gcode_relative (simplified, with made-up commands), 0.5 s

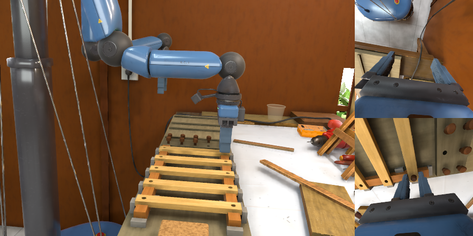R 489 -339 76, 0 0 -100, 22 98 0, 25. L 363 305 137, 0 -1 -100, 21 98 -1, 94. Base. Camera 241 -1128 349, 13 96 -24, 99 -13 4

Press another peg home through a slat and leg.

T1 G91 G1 X-10.6 Y10.4 Z23.2
